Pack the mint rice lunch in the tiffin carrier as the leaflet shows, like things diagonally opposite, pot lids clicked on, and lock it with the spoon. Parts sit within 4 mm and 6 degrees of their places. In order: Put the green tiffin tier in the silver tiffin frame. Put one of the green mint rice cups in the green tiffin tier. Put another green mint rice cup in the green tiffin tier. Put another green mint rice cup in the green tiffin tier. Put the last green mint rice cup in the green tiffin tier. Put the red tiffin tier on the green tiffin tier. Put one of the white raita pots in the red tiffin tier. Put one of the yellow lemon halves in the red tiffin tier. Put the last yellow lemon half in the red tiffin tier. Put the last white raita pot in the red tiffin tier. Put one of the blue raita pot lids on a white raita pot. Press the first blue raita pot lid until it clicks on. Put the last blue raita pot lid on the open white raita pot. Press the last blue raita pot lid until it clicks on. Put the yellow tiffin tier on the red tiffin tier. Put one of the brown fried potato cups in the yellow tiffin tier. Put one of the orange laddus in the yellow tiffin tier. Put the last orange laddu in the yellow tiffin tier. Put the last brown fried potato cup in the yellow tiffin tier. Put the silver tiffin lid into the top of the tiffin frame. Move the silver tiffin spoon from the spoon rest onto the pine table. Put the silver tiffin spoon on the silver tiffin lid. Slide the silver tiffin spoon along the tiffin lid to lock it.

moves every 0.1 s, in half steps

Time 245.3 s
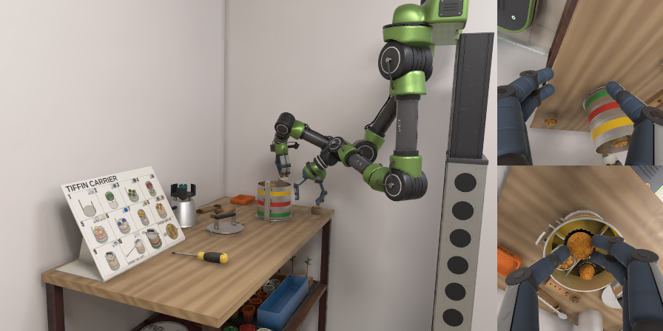C510 R538589723510599504530501405025t500479645i512523647m488520646e619560693 L560603668485597521402483504066t500542646i512459647m488460647e621570579

R502548498
R502548498
R504548499
R502544500
R502538500
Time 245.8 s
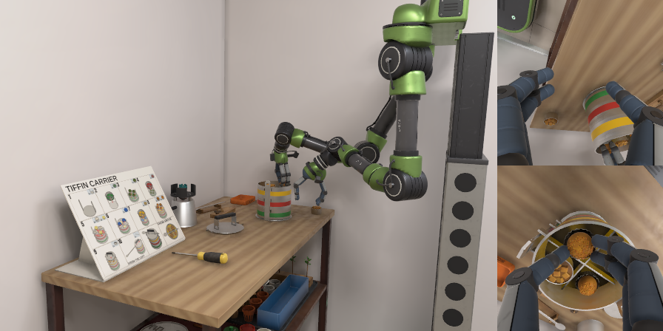C510 R538599723510599504530501405025t500479645i512523647m488520646e622561693 L560603668485597521402483504066t500542646i512459647m488460647e621570579

R502530500t500503499i500495498m500498499
R502520498t500501500i500498500m500499500
Rt500499500i500501500m500501500
Rt500498500i500503500m500503500
Rt500496500i500504500m500504500
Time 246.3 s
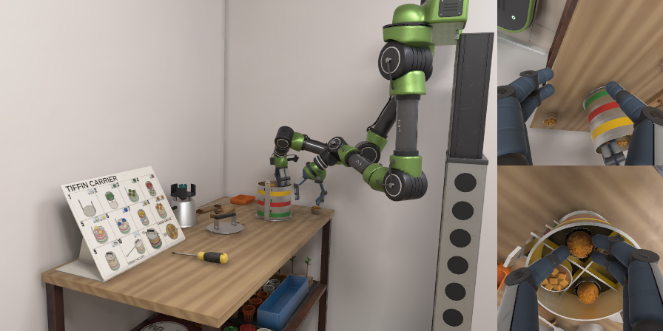C510 R538602723510599504530501405028t500478645i512524647m488522646e622561693 L560603668485597521402483504066t500542646i512459647m488460647e621570579

Rt500496500i500502500m500504500
hold
hold
Rm500502500
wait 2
R502476500
R504454499m500499500
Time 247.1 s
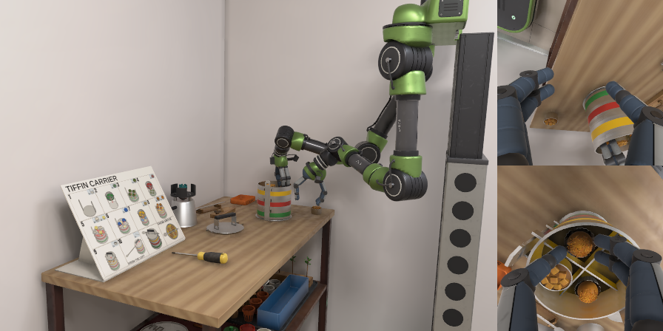C510 R538601723510599504530501405034t500474645i512526647m488525646e622561693 L560604668485597521402483504066t500542646i512459647m488460647e621570579

R506440499m500499500
R514442498
R536454497498502502500
R566466493497502507500
R598484490493502509500m500501500
